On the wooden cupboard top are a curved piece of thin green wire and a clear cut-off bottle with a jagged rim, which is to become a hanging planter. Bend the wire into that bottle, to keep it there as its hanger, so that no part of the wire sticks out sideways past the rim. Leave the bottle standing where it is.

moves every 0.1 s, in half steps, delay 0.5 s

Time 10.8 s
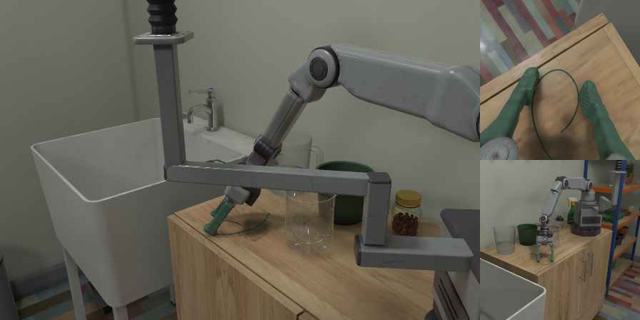C522 R480628474445584506510500599056

R502504476500456500500
R503504479500458497506
R501504480500464497500
R502504486498474499507
R501504490500486500500
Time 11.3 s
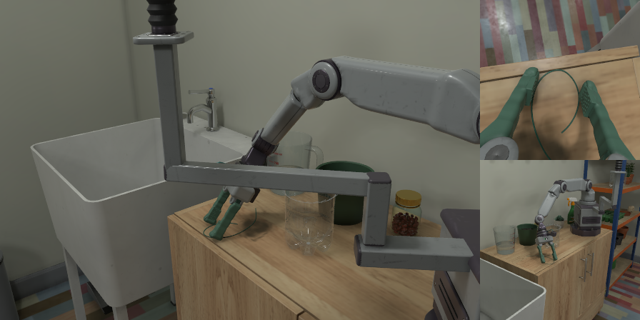C522 R480628468448584483468499595055

R501504496500496500506
R500504497
R500504497500500500528
hold
hold
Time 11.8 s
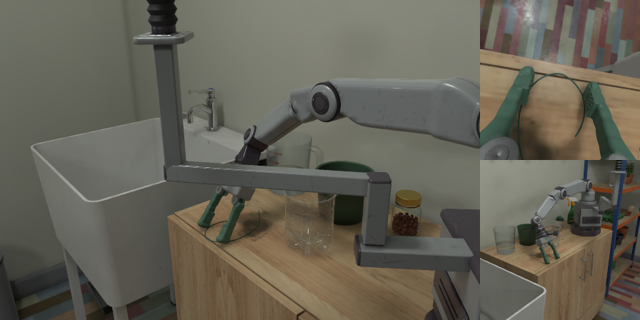C522 R480628464455584470444499583069

hold
hold
hold
R502498504500500500488
R502498507500500500460
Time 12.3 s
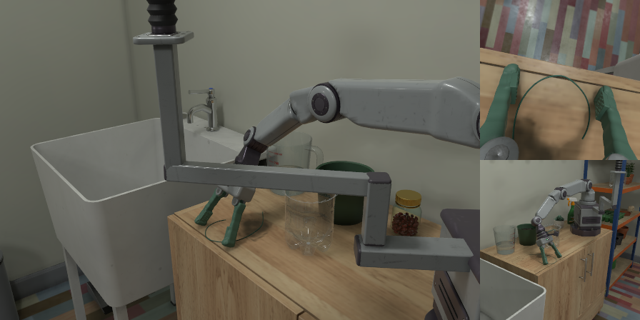C522 R480629463455584470444500583100

R502500504500500500460
R499500504500502500471
hold
R500502500500500500497
R500502500500500500490
R500502500500500500507
